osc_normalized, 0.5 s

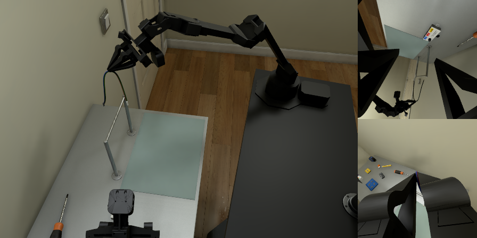R 596 -47 371, 60 63 -50, 73 -69 0, 4. L 411 311 215, 20 -61 -77, 96 28 3, 63. Camera 226 517 893, 19 -63 -76, -96 -28 0

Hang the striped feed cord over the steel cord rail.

[0.035, 0.021, -0.405, -0.083, 0.099, -0.007, 1.00, 0.000, 0.000, 0.002, 0.000, 0.000, 0.000, -0.92]
